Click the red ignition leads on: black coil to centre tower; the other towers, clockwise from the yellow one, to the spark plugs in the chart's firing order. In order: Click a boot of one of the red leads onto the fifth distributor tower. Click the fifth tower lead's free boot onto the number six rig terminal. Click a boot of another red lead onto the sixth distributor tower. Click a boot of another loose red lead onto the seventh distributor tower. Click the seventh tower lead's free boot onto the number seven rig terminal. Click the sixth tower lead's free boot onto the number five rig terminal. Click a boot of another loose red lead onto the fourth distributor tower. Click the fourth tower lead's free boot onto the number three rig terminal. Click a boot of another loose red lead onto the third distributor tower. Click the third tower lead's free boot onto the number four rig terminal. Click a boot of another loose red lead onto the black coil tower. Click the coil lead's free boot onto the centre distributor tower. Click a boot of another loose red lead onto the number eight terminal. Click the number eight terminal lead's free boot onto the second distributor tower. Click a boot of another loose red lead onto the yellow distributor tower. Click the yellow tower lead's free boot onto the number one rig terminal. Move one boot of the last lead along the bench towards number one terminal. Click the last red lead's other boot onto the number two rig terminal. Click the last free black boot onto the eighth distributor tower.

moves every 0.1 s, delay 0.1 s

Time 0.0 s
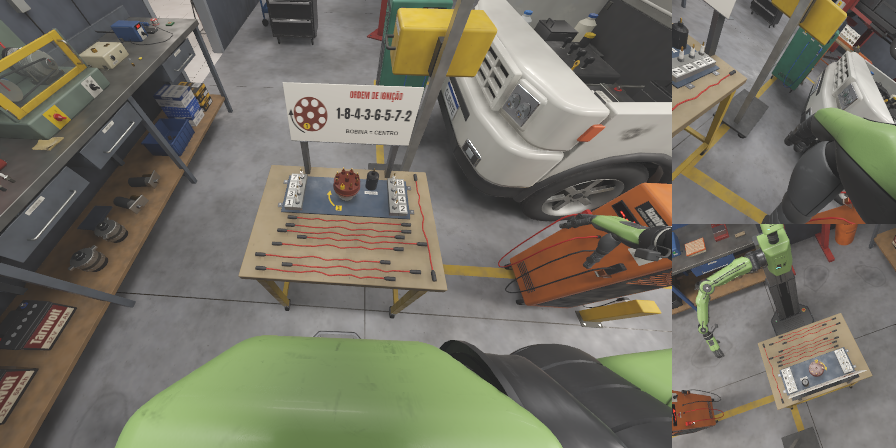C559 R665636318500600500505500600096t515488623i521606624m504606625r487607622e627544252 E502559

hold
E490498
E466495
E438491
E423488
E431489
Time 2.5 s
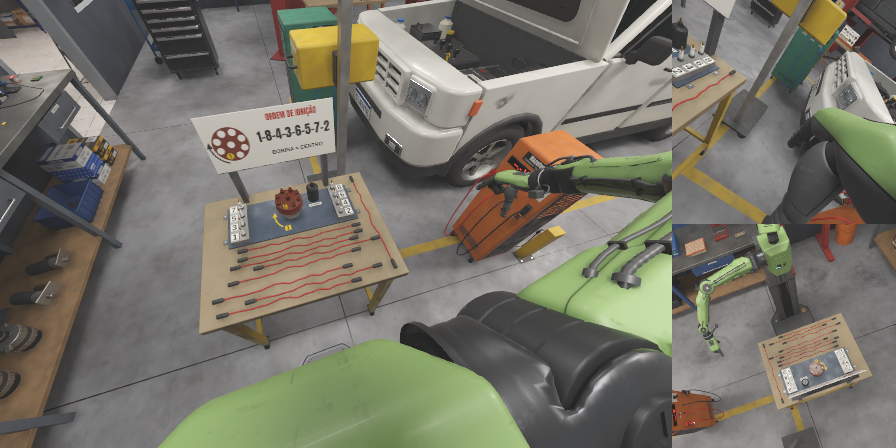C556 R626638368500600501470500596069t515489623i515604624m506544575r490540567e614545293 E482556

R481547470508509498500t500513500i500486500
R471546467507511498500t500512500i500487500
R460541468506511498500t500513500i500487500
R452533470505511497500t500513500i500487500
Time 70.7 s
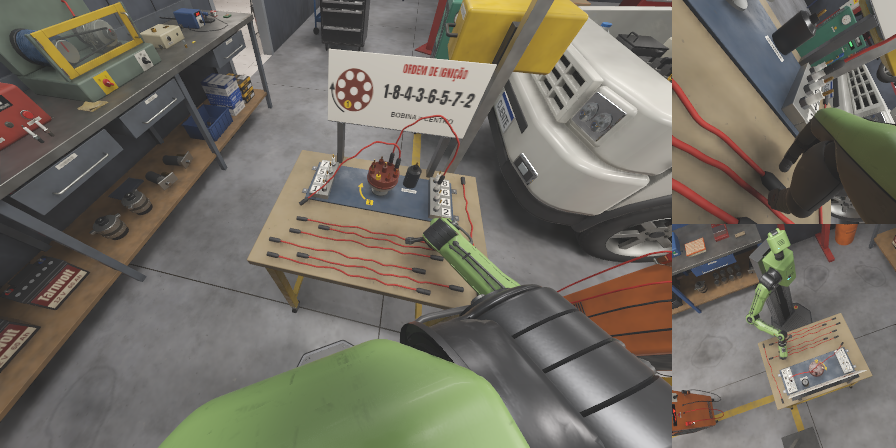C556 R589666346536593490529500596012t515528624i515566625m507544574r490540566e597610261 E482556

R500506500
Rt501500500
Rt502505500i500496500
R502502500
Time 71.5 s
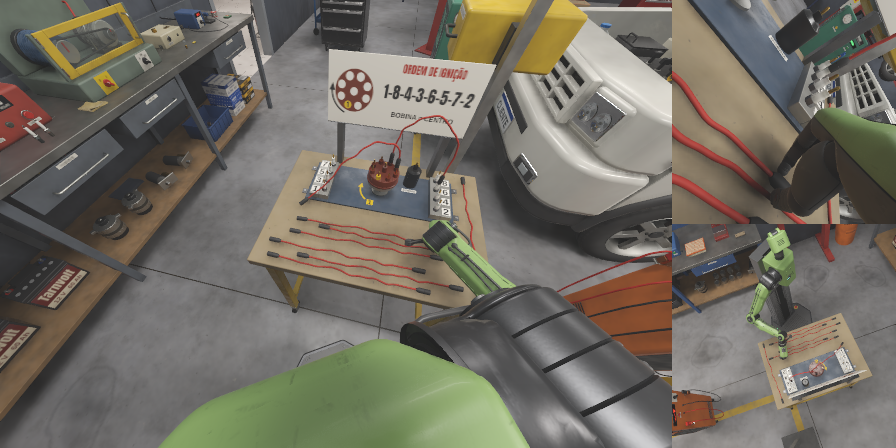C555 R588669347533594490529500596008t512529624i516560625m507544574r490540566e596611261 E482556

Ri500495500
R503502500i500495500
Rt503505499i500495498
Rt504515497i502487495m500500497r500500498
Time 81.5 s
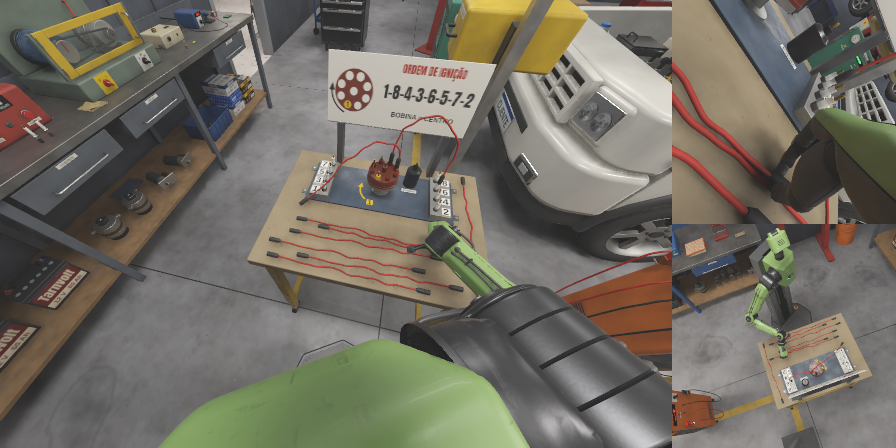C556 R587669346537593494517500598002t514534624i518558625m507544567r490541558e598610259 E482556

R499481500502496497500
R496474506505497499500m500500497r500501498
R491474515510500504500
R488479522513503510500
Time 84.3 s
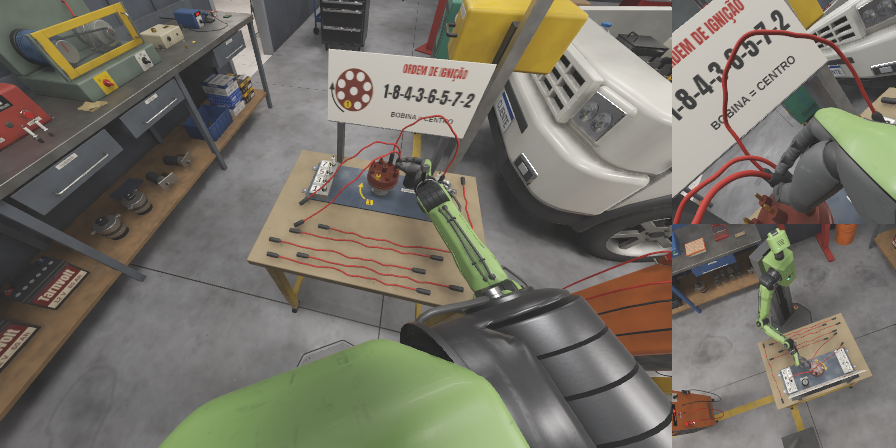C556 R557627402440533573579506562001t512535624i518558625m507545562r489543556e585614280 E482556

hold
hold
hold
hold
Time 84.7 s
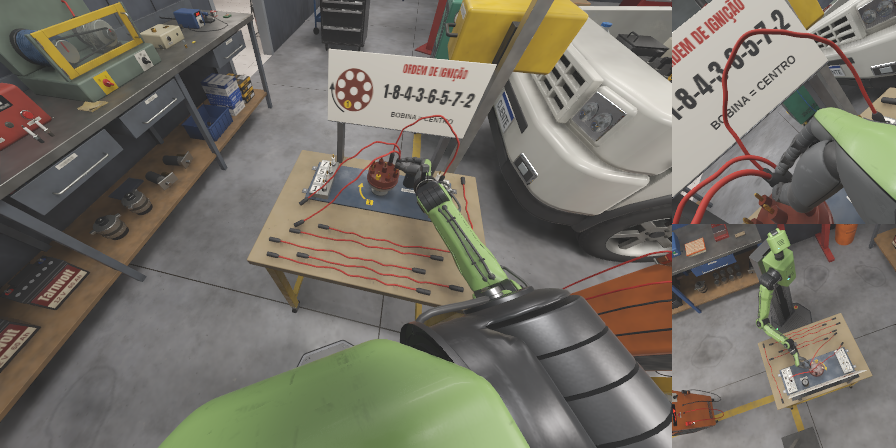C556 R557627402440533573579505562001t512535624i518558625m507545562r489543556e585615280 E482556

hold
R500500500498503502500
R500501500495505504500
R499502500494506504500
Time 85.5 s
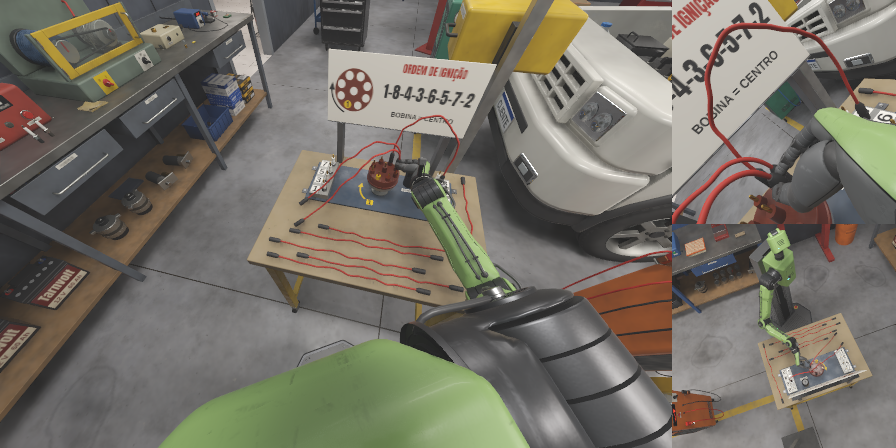C556 R557628402446536576584517551001t512535624i518558625m507545562r489543556e582616282 E482556

R500503500499501501500
R500504500
R500504499t509523491
R500504500499500500500
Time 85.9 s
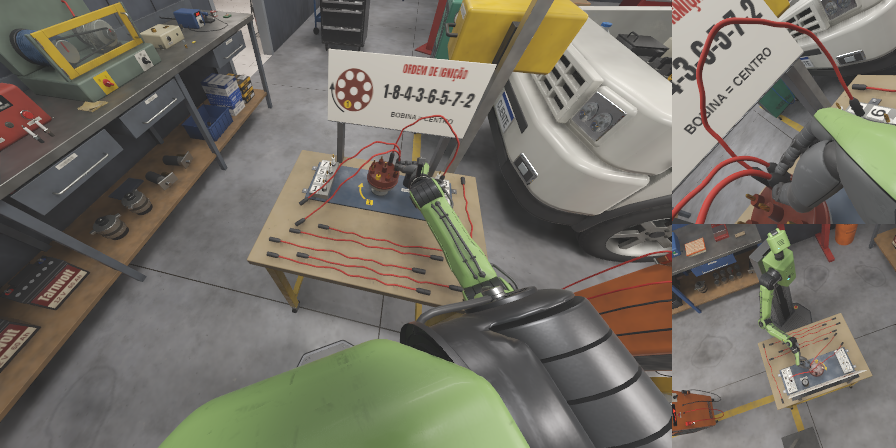C556 R557629402447537577585520549001t512535624i518558625m507545562r489543556e581616282 E482556

R500504500
hold
hold
hold
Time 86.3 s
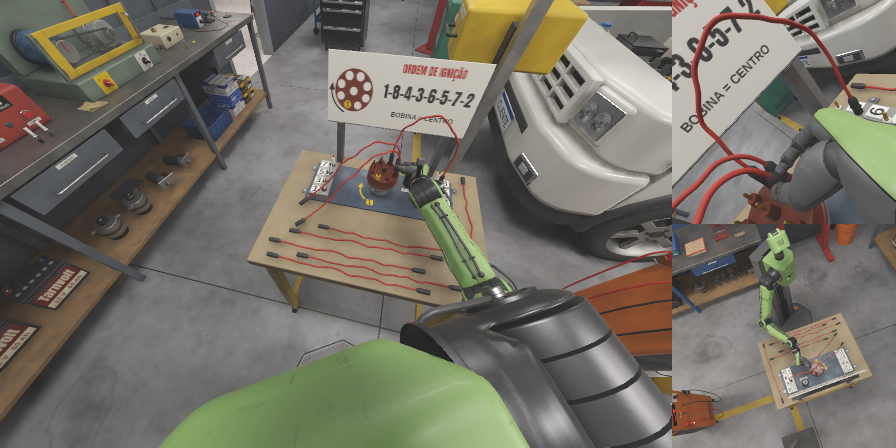C556 R557631402448537576585521548002t514534624i518558625m507545562r489543556e580617282 E482556

R500503500498503502500t507527489i502475489
R500507501496505504500t508529487i503473487
R499509501495505504500t507530487
R499511500496504504500t507530487i504474487
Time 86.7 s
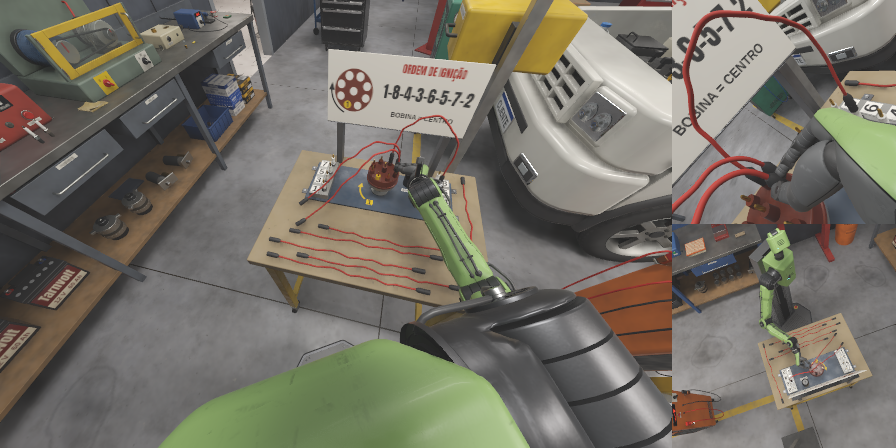C555 R557631402449538578586525544000t514535624i517556625m507545562r489543556e579617283 E482556

R500512500
R500510500498501501500
R499510500
R499509501
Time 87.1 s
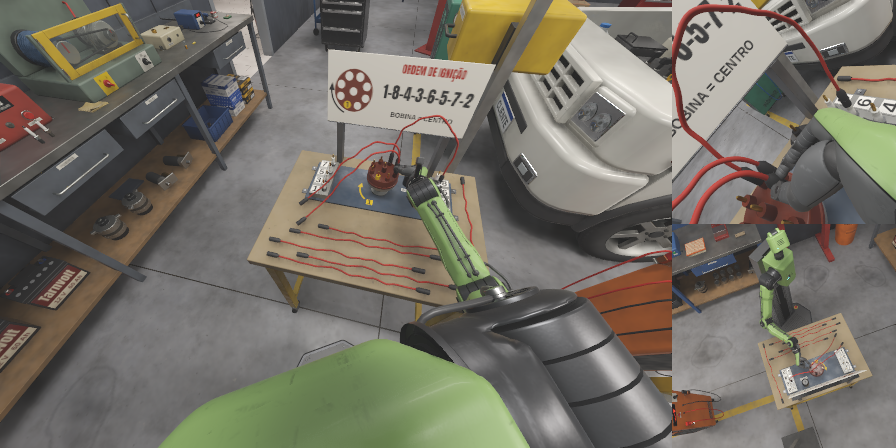C555 R557633403450538578587528542000t514535624i517555625m507545562r489543556e578617284 E482556

hold
Rt506531486i504476488
hold
hold
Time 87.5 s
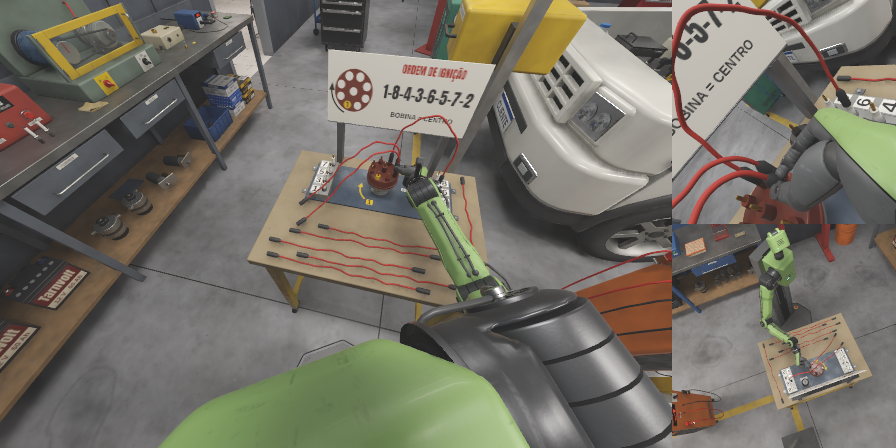C555 R557633403450538578587528541000t515534624i517555624m507545562r489543556e578617284 E482556

hold
hold
R498505503t505529488i503478490
R496502504t502513496i501490496
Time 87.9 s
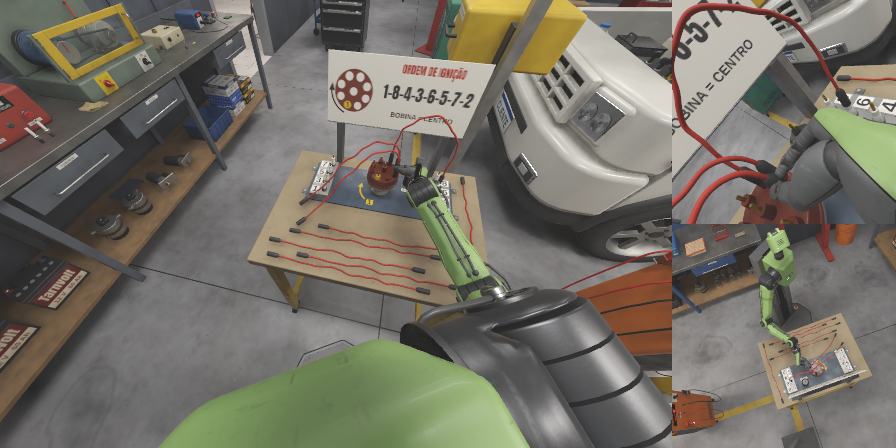C555 R557633403450538578587528541000t515534624i518555625m507545562r489543556e578618284 E482556

Rt501500500i501500500
R496502503t501498500i501501500
R497496503t501497500i500502500
R497490503500501500500t500497500i499503500
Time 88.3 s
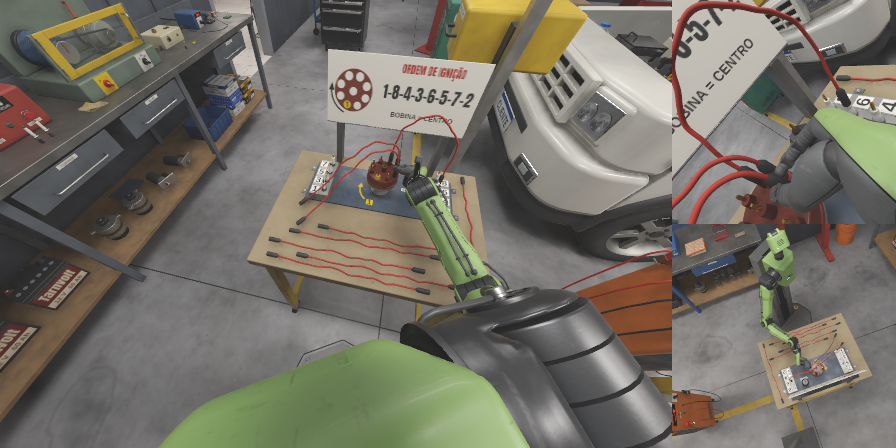C555 R557633403451539578587528540004t514532625i518557625m507545562r489543556e577618284 E482556

R498490502t501496500i498505500m500499504r500499503
Ri498505500m500499506r501498506
Rt501499500i498505500m500500507r501497507
Rt501501500i499502500m500500506r500498506
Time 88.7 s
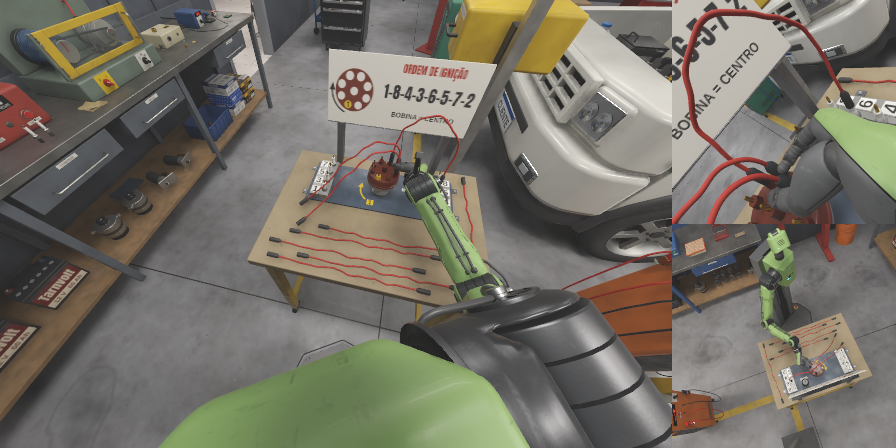C556 R556630403452539578587528540010t515528625i516563625m507544567r490541560e577617285 E482556

Rm500500505r500499504
Rt500501500i500499500m500499504
Rt500506500i500496500m499500503r500500502
Ri500496500
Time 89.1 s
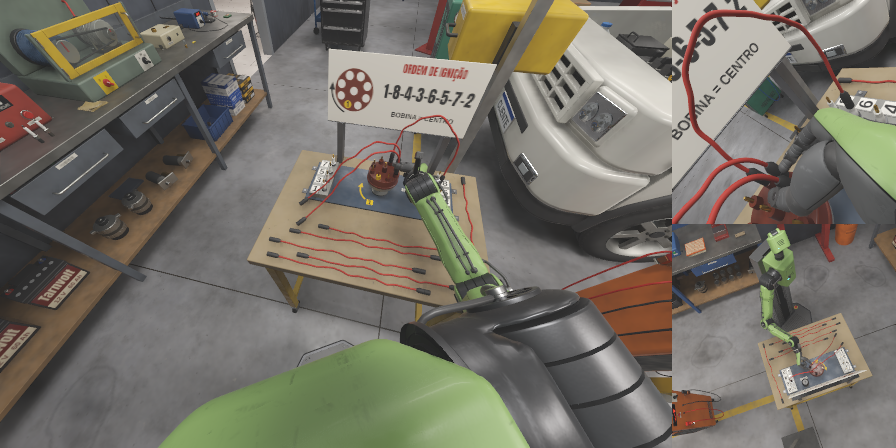C556 R556630403452539578587528540009t515529625i515565625m507543573r490540565e577617285 E482556

R499501500t500505500i500495500
Rt500501500i501495500
Rt500502500i500499500
R500500500t501518494i502485494m500500499r500501498
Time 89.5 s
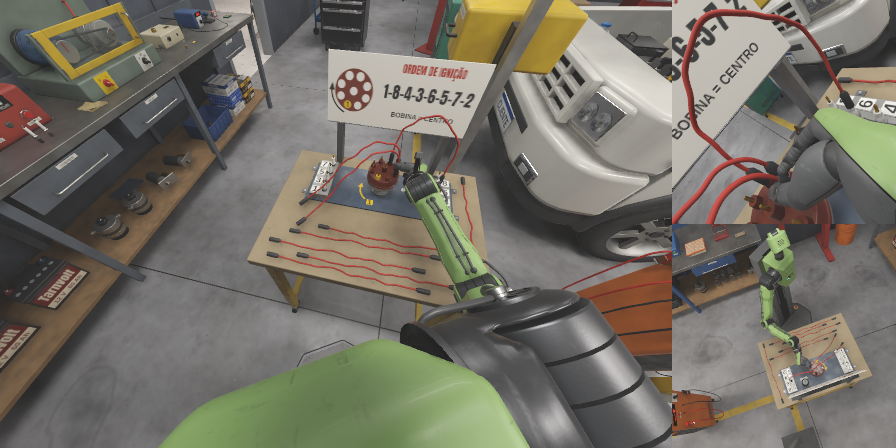C556 R556630403452539578587528540004t515533625i516561626m506544574r490540566e577617285 E482556

Rt504535484i506469484m500500497r500500497
Rt507545472i510459473r500500497
R500501500t506545472i509459472m500500497r500500497
R500504500i509460473m500500497r500500497
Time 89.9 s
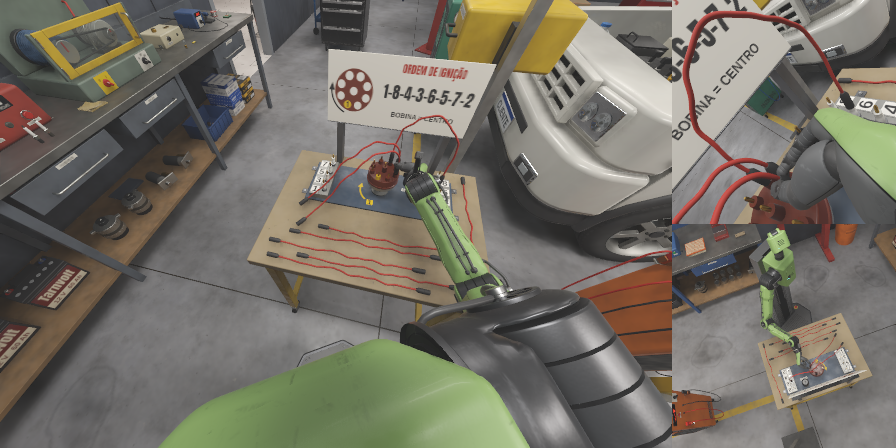C556 R556630403452539578587528540000t515537624i516558625m506544572r490540564e577617285 E482556

R501509500t509542474m500500497r500500497
R501512500499499500500m500500497r500500497
R501516499
R501519499498499500500m500500497r500501497
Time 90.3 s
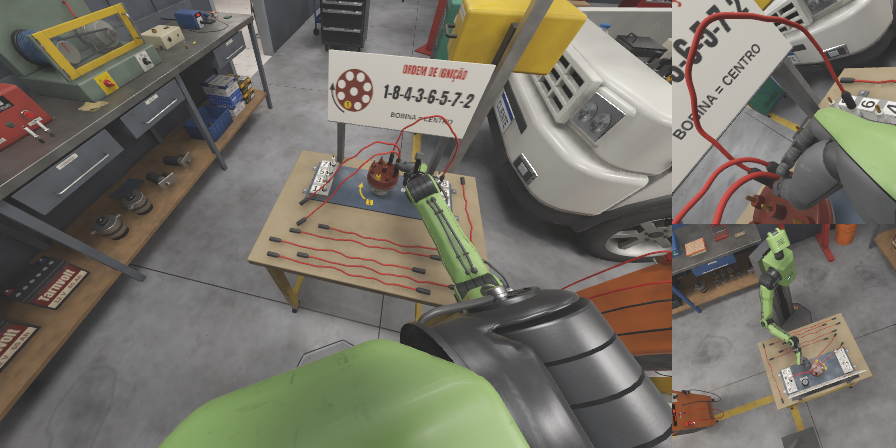C555 R556630404451537578587528542000t513538623i517557624m506544568r490540559e577617286 E482556

R501521499
R500523499497499500500m500500497
R499524499i507460474m500500497r500501499
R498524498
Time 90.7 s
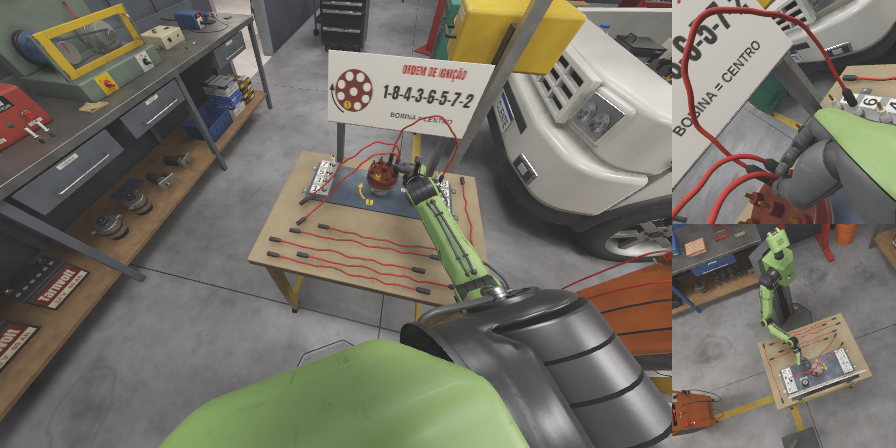C555 R556631404449536578586527543000t514538623i518557624m506544565r490541557e577618285 E482556

R498525498496500499500
Rm500501499r500501499
R498525499495500500500
hold
hold
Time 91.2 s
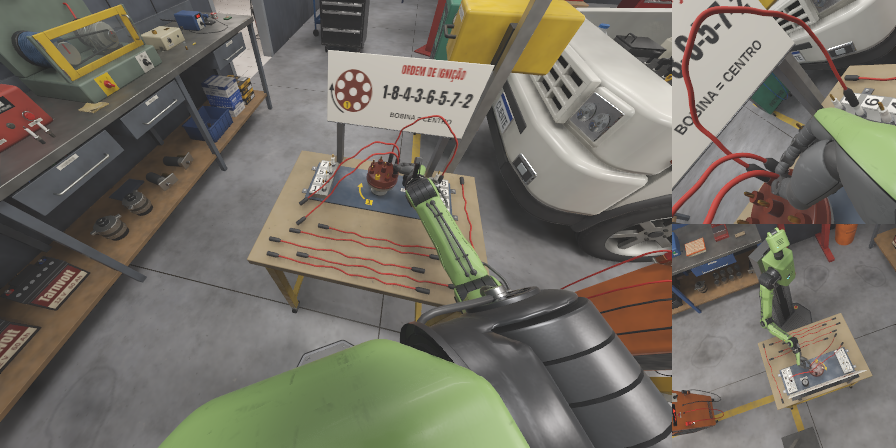C555 R555632404448535578585526545000t515539623i519558624m506545562r490543556e577618285 E482556

R498518499495502500500t506539477i505461476m500500501r500500501
R499511499t503523489i502474487m500499505r500499504
R501507500495503500500t501501499i499495498m500499508r500500507
R501503500t500491501i497506501m500499510r500498508
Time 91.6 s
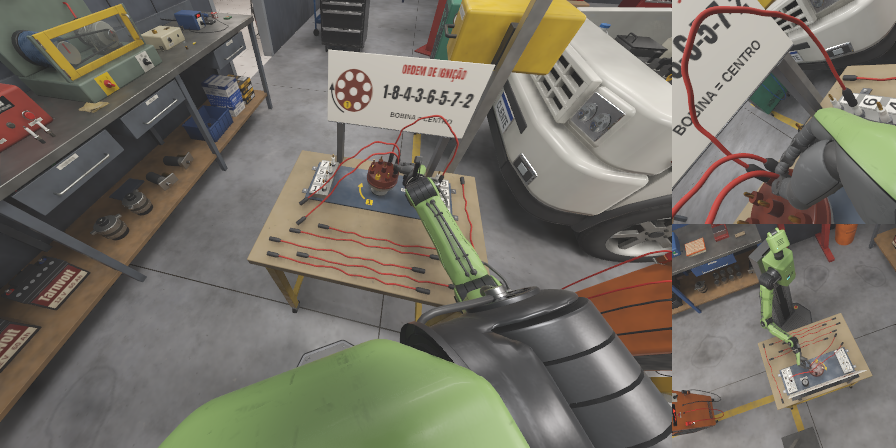C555 R556631403449537578586527543000t515539623i519558624m506545564r490543557e577618285 E482556

R500501500498502500500t500491501i497508501r500498507
R500499499t500491501i496508501m500499503
R505495492500501499500t500496500m500500501
R511494484500500496500t501500500i499500500
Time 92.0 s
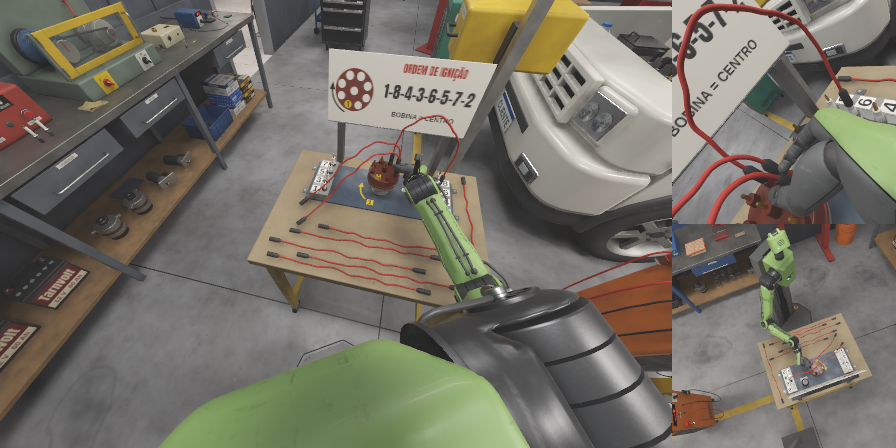C556 R556631402451539578587528540010t515529624i515564625m506543574r490540566e577617284 E482556

R512498481499497491500t500502500i500499500
R510502483498494487500
R506506486497492484500
R504507489497491483500
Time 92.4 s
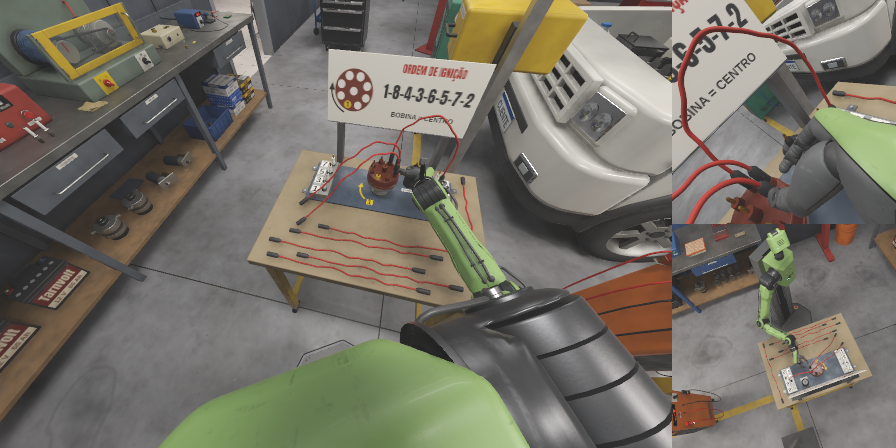C556 R561630396453546576588519543010t515529624i515565625m506543574r490540566e585615279 E482556

R505507489497490483500
R506508488497489482500
R506509488497488481500
R505510488497488480500
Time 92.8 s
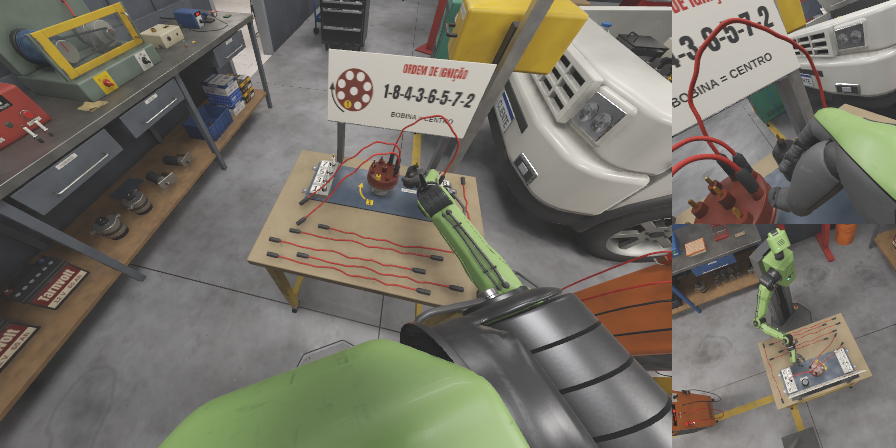C556 R563634390457561567584499555009t515530624i515565625m506543574r490540566e590612275 E482556

R504512485497487480500
R502513483497485479500
R500515480497483478500
R497516477497482479500
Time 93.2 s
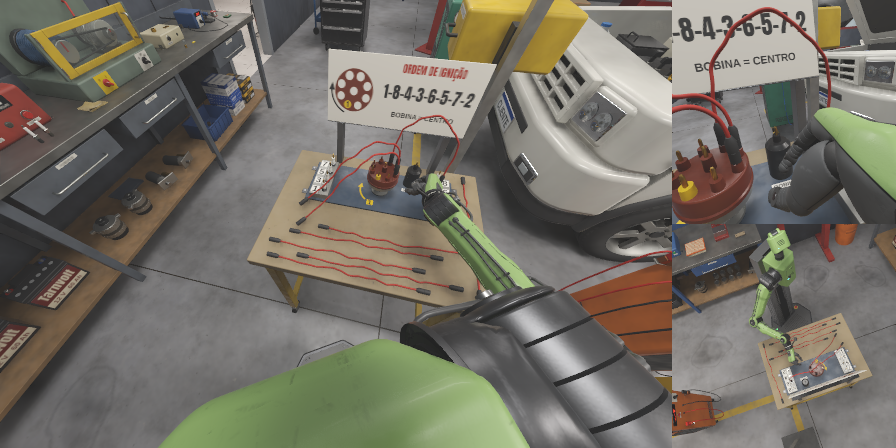C556 R565638385463573557571482568009t515530624i515565625m506543574r490540566e595609271 E482556

R494518473497480480500
R491519469498478480500
R488521464498476481500
R485521460499476483500
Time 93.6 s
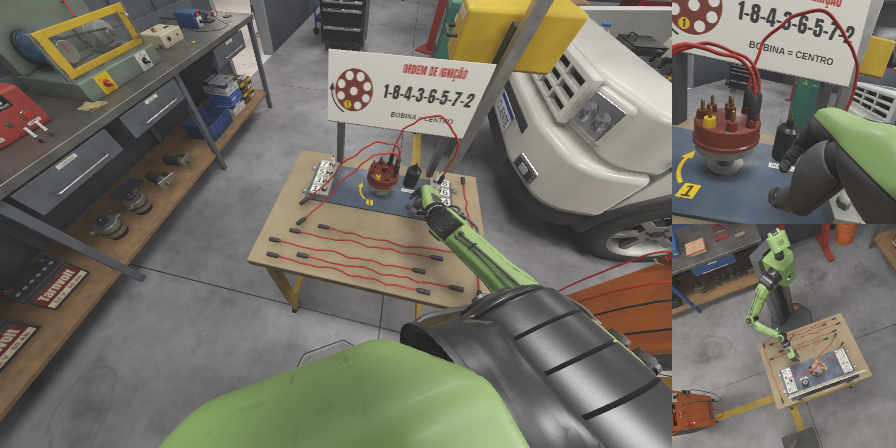C556 R564647373475586544537467587009t515530624i515565625m506543574r490540566e600606264 E482556

R485519460499477485500
R486516461500478487500
R487512465501481490500
R490509471501485492500
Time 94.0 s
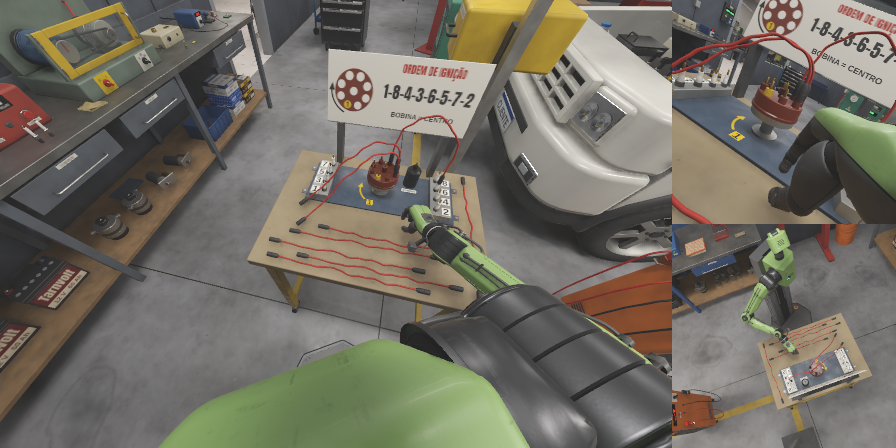C556 R558654359482591537503463593009t515530624i515565625m506543574r490540566e604603255 E482556

R494505482500491495500
hold
hold
hold
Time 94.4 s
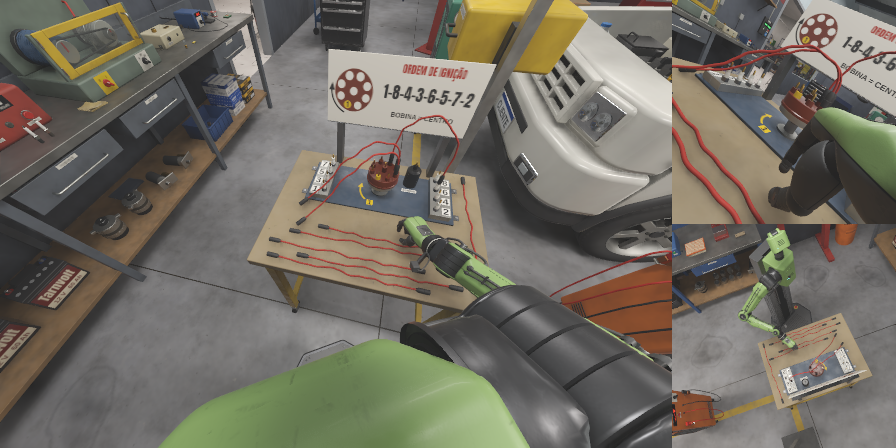C556 R555657349485593534482463591009t515530624i515565625m506543574r490540566e606601251 E482556

B500500505
B500500516
R500500500 B500500528
B500500529
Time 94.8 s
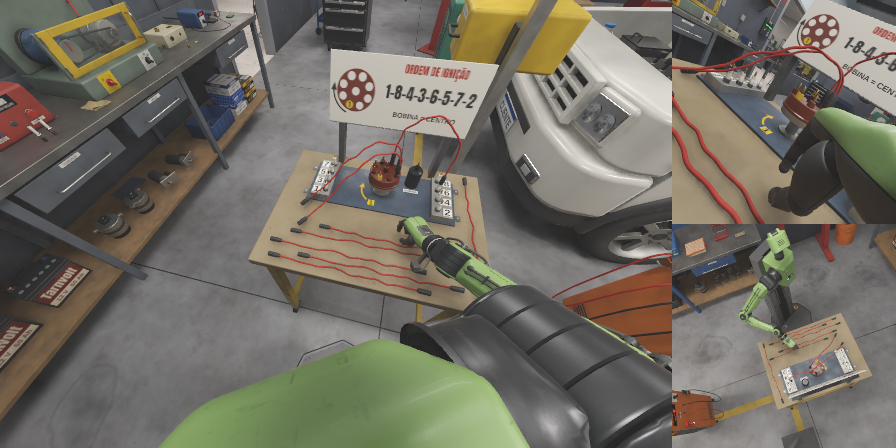C556 R555657349485593534482463591009t515530624i515565625m506543574r490540566e606600251 E482556

B500500518
B502500512
B506500520
B510500537
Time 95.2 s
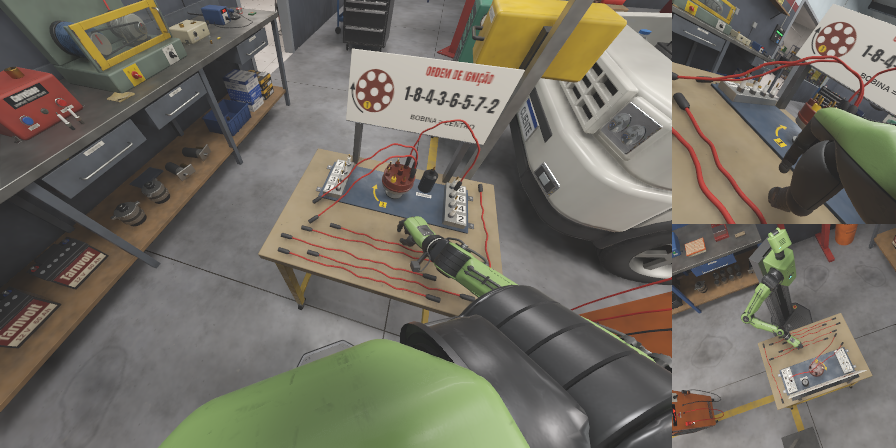C556 R555657349485593534482464591009t515530624i515565625m506543574r490540566e606600251 E482556

R498501502 B513501553
R497501502500500500500 B516501564
B518501570
B518501572
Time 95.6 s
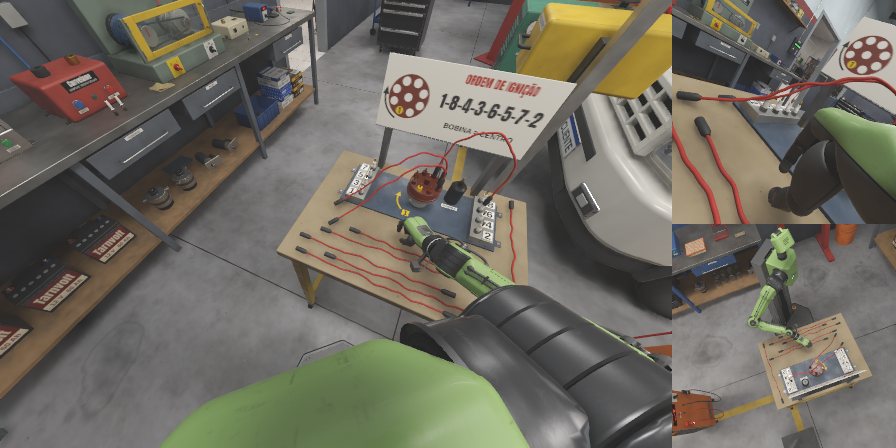C556 R555658349485593534482463591009t515530624i515565625m506543574r490540566e605601255 E482556

B518501572
B517501567
B515501558
B511501546
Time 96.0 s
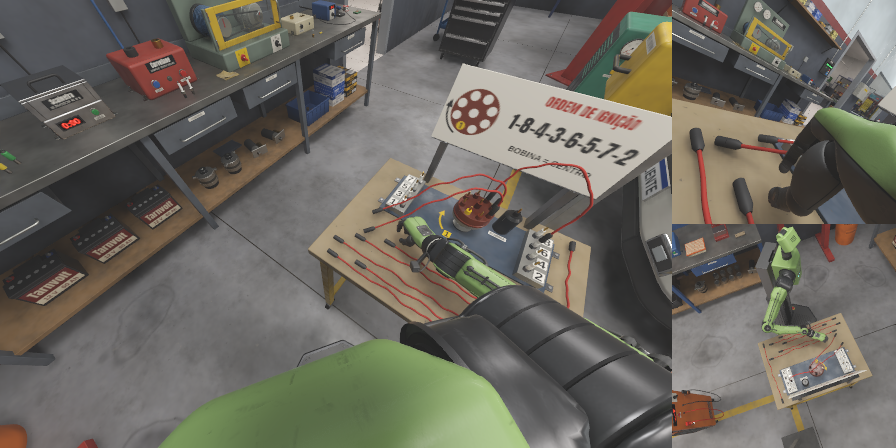C556 R555658349485593534482463591009t515530624i515565625m506543574r490540566e606601251 E482556

B508500531
R501499499 B504500514
R502499499
hold
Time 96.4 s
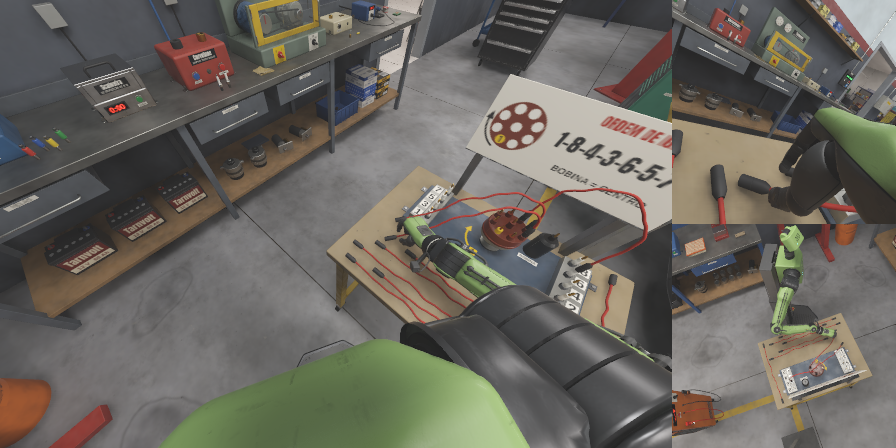C556 R555657349485593534482464591009t515530624i515565625m506543574r490540566e606601251 E482556

hold
hold
hold
R499500500
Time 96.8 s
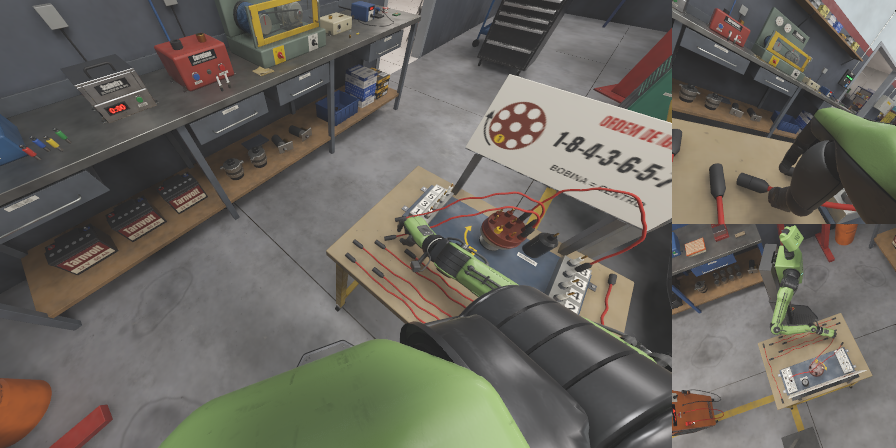C556 R555657349485593534482464591009t515530624i515565625m506543574r490540566e606600251 E482556

R499500500
hold
hold
R494509502502500501500t500498500i500502500
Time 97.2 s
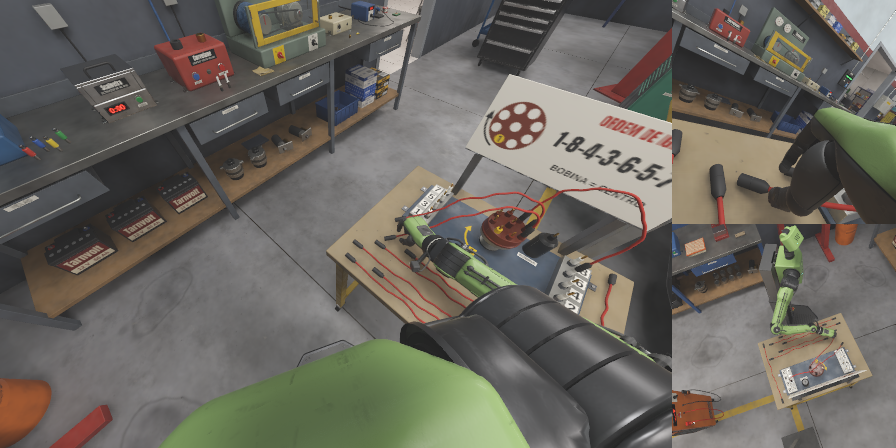C556 R555657349485593534482463591009t515530624i515565625m506543574r490540566e606601251 E482556

R489517504504500502500
R489518506504501501500i500501500
R493515506503501499500
R496512506501501498500
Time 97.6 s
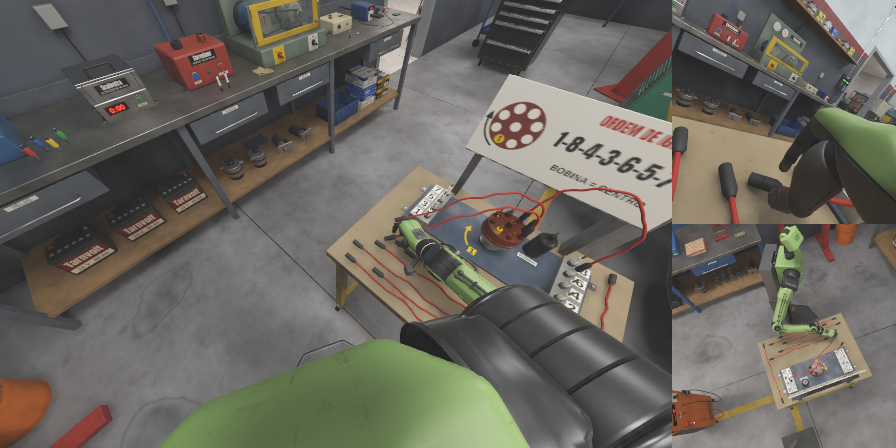C556 R552663350483591538483459590012t515528624i515566625m506544574r490540566e598609248 E482556

R498510504500501497500
R499506502500501498500
hold
hold
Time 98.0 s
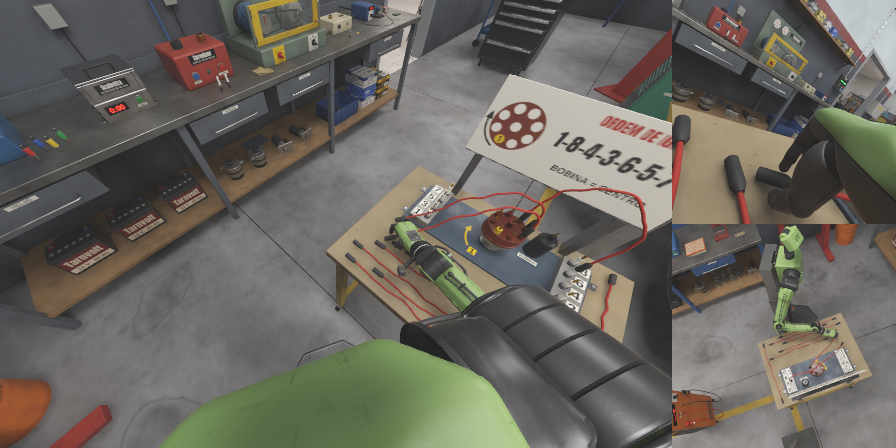C556 R551667352487591539483459590012t515528624i515566625m506544574r490540566e593614247 E482556

Rt500505500i500496500
Ri500495500
Rt500505500i500495500
Rt500505500i500495500
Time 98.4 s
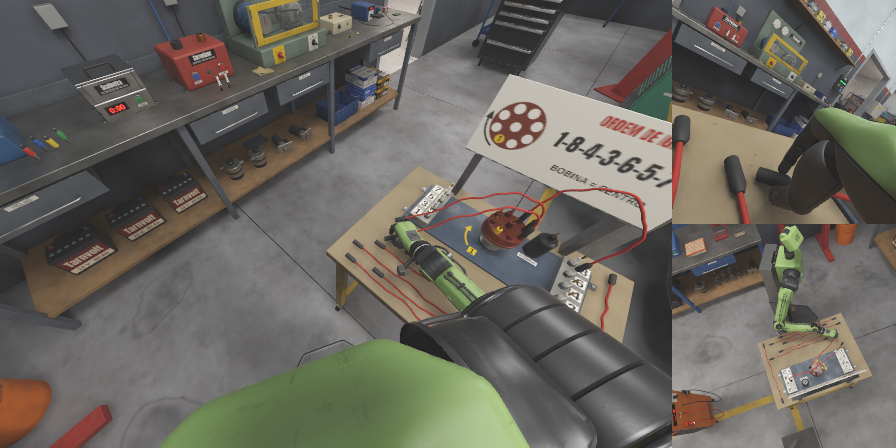C556 R551667352487591539483459589006t515532624i515562626m506544574r490540566e593614248 E482556

Ri501495500
Rt501504499i501495499r500500499
Rt501512496i502487495m500500498r500500497
Rt502520492i503480491m500500497
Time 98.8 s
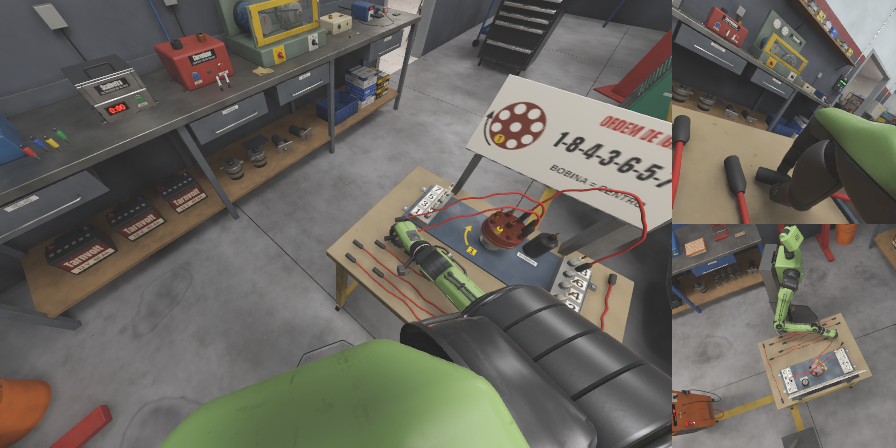C556 R551667352487591539483459589003t515533625i516560626m506544574r490540566e593614248 E482556

Rt503522491i504479491m500500497r500500497
Rt503523491i504479491m500500497r500500497
Rm500500497r500500497
Ri501478491m500500497r500500497
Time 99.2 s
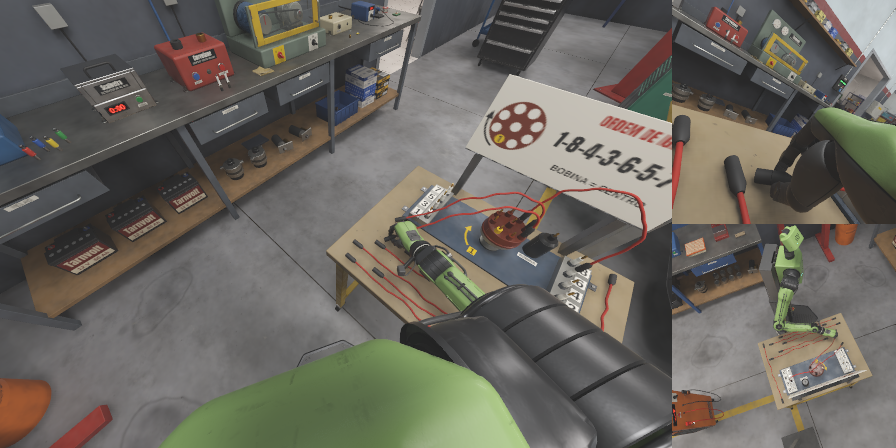C556 R551667352487591539483459589001t515535624i520559625m506544570r490540562e593614248 E482556

Rm500500497r500501497
Rt504518494i502482493
Rt502507498i503492497m500500501r500500501
Rt500499500i503500500
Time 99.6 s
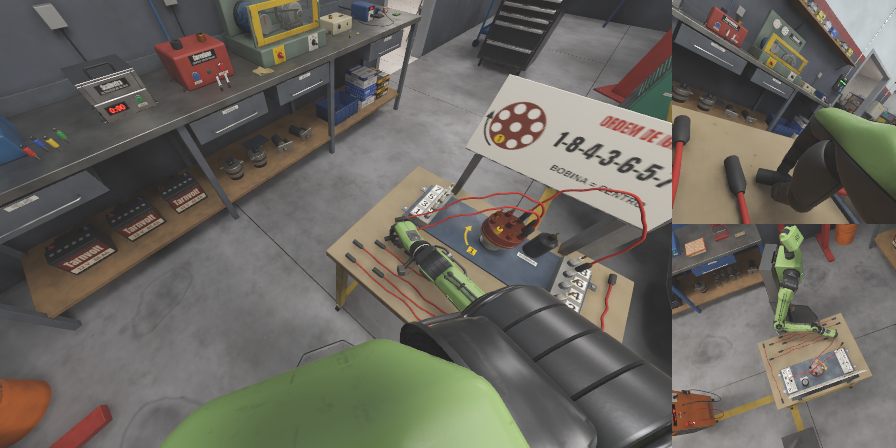C556 R551667352487591539483459589002t514535624i517559626m506544567r490541559e593614248 E482556

Rt500498500i502502500
Rt500497500i501503500
Rt500497500i501504500
Rt500496500i498505500m500500503r500500503
